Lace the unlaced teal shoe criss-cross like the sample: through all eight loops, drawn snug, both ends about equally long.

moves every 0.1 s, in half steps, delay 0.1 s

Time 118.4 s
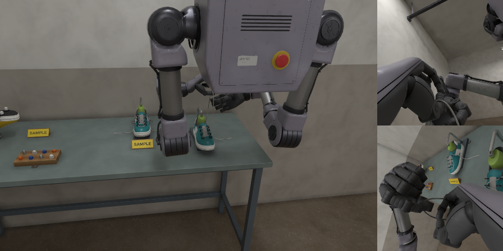C526 R526600521435500424434551556000t515539609i521549610m505543574r489540566l473537559e582605463 L531588529592538496463587466000t516461608i521451609m505456568r489459561l473462555e488606447

Rt501503498i500498498m500500498r500500498l500501499
Rm500500497r500500497l500500498
R502500501501500503500m500500497r500500497l500500498 L493508497496500499500t500498499i500502499
R504500501509500506500t500503499m500500497r500500497l500500498 L476524490490498498500t500504500i500495500m500500502r500500502l500500502
R506502502515500510500m500500497l500501498 L462536487483498500500t500510501i501487501m500500505r500501504l500501504
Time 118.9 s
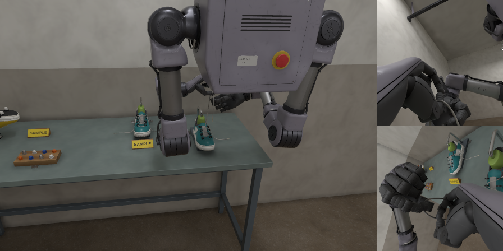C526 R527600521435500424434549556000t516539608i521550610m505543571r489540564l473537557e583606463 L530589528593537495464586464000t515461608i521451609m505456568r489459561l473462555e485606445

R507504503524500516500r500501498 L462540487476498501500t500512500i501484500m500500506r500501505l500501504
R509506506529502518500m500500498r500501498l500501499 L468542489470498499500
R508506507529502518500l500500499 L471542491468496498500m500500502
R506508507536504518500l500500499 L473542492464496499500
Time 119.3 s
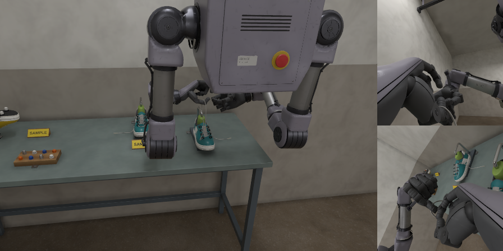C526 R528601522434506425430531564000t515540608i521550610m505543568r489541561l473539556e588606462 L522598526593535490465578449012t515472608i523435609m505456574r489460566l473463559e475606439

R505510509549508523500 L475544492452494496500
R506510507561512526500t501502499 L480544492442492494500
R504512506563516525500 L482544491439490496500
R502514507559516519500 L484542492444490495500
